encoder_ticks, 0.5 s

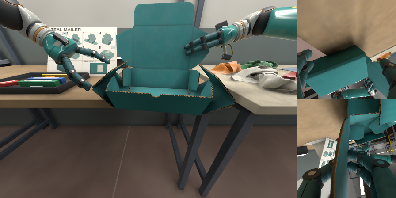R joints 69 54 -24 71 -55 75 32, 609 -154 950, 7 93 -35, -97 15 19, 0, tips 0 -7 145, 12 8 146, -12 7 146. L joints 96 81 -85 95 -37 43 -18, 552 186 880, 14 -73 -67, 87 -23 43, 122, tips 0 71 146, 12 -69 147, -12 -69 147. Torso joints 406. Base. Head 0 28. Camera 190 0 962, 88 0 -47, 0 -100 0
2831,2663,1777,2857,1418,2896,2410,0,0,-7,145,12,8,146,-12,7,146,3140,2973,1078,3134,1629,2541,1849,122,0,71,146,12,-69,147,-12,-69,147,406,0,0,2048,2048,2367

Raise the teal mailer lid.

2882,2617,1768,2794,1391,2934,2269,0,0,17,130,12,-13,136,-12,-11,137,3144,2948,1057,3044,1703,2652,1989,126,0,85,140,12,-83,141,-12,-83,141,406,0,0,2048,2047,2367
